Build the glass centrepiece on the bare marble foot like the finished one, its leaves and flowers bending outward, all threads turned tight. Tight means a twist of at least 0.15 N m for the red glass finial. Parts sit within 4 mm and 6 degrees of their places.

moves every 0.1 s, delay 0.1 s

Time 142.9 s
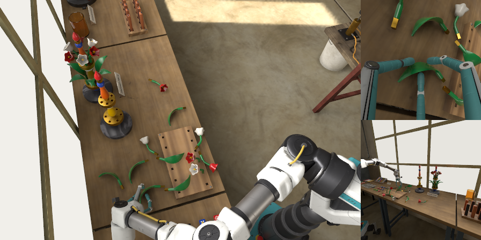C560 R465815335511575566592468522030t500478700i519510700m482511699e530705270

Rt500505500i495497500m505497500
Rt500505500i496497500m505497500
Rt500505500i496497500
Rt500505500i495497500m505497500
Rt500505500i495498500m505497500
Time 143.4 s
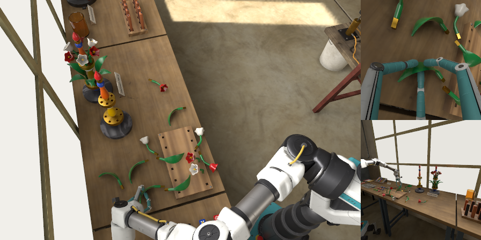C560 R465815335511575566592468522013t500487700i511506700m488507700e530705270

Rt500500499i495498500m501499500
Rt500505498i495497498m506496497
Rt500512495i486493493m516490492
Rt500519493i479488489m525486488
Rt500518493i478489489m527484487
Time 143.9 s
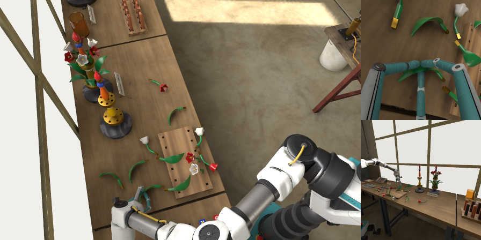C560 R465815335511575566592468522005t500492698i506502698m489506700e530705270

Ri480492491m527483487
Ri480493491m526482486
Ri480494491m525482487
Rm524482488
hold
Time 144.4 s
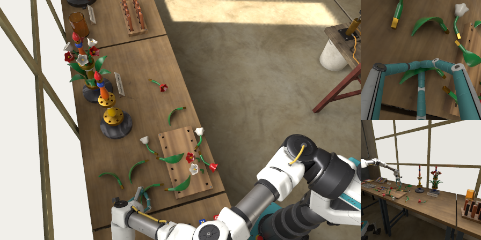C560 R465815335510575566592468522003t500494698i505501698m490507700e530705270

R502496500i479495491
R502487500500500501500
R501475501500500502500i479496491m524481487
R496462507499501508500
R490454516498502514500i480490490m525484487
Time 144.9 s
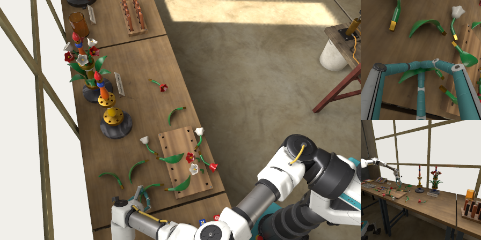C560 R465810335509575566592469522003t500494698i504501698m489507700e531702270

R480451529497503522500
R471451541497504527500
R465455551497505530500
R462458557498505531500
R462462560498505531500
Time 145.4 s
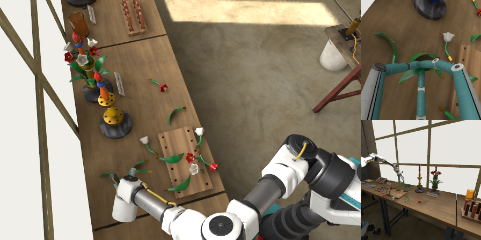C560 R453791350487577562598503518003t500494698i505501697m490507700e533685272

R463465562498505531500
R464467563498506531500
R464470565499506531500
R465472566499506532500
R466474566500506532500
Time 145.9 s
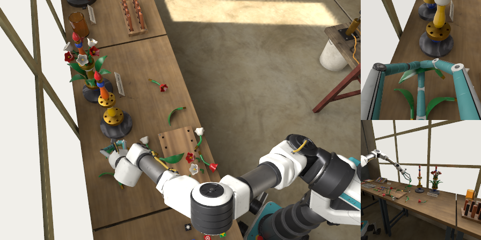C560 R434777377459566563588546509003t500494698i505501697m490507700e526673288

R471478564500506531500
R476482560500506530500
R485490550500505526500
R492495539501504522500
R498498523501502514500
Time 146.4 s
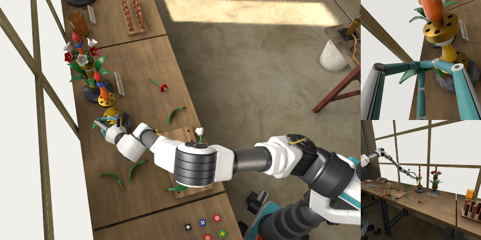C560 R421769403441545567562579501003t500494698i505500697m490507700e517668313

hold
R502498502500500503500
R502498500
hold
R502498501
